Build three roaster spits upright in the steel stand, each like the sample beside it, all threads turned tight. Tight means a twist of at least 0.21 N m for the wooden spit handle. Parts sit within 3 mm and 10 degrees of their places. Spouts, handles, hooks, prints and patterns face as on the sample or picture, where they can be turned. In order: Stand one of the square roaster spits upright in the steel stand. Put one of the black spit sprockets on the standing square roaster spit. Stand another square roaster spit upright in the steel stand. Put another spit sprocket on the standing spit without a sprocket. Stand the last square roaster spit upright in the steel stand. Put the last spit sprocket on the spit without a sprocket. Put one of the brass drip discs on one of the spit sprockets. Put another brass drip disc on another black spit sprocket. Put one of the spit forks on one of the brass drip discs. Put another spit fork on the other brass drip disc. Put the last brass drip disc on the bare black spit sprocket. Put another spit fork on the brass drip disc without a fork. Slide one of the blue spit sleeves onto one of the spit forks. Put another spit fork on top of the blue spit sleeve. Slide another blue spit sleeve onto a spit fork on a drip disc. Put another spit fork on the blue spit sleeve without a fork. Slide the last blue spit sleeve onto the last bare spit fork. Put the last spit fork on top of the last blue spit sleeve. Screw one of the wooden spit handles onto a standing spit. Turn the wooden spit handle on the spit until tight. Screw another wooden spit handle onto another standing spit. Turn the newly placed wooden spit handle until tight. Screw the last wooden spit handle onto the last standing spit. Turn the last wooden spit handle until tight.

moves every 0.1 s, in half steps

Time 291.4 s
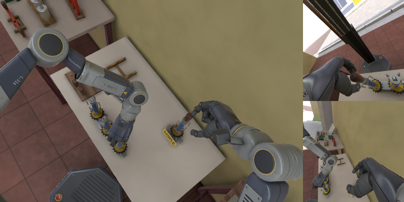C567 R544637287457590505512500599024t515520624i515574625m507543574r490540566l478539560e557640199 L488719298500600500549500587037t515479625i524427625m506427626r490459559l478460554e442626332

L497498499500400500500r500500504l500500503
L497500499500400500500m500500499r500500504l500500502
L496500499499400498500
L496498499499400498500r500500502
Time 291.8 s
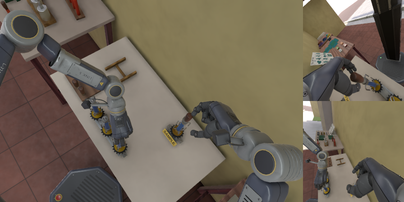C567 R544637287457590505512500599024t515520624i515574625m507543574r490540566l478539560e557640198 L488719298500600500465500594037t515479625i524427625m506427625r490460565l478460558e426622341

L497498499500400500500l501500501
L497500499500400500500r500500501
L499498496499402498500
L501498497501414497500l500501501
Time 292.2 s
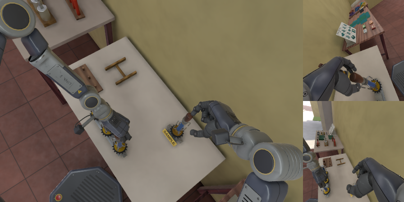C567 R543637287457590505512500599024t515520624i515574625m507543574r490540566l478539560e557640198 L488719298500600499411500545037t515479625i524427625m506427625r490460566l479460559e425609340

L504498501501428497500e551464469
L503498501501432497500e532494482
L499498503500422500500e521518493
L499498503500408500500e505558511
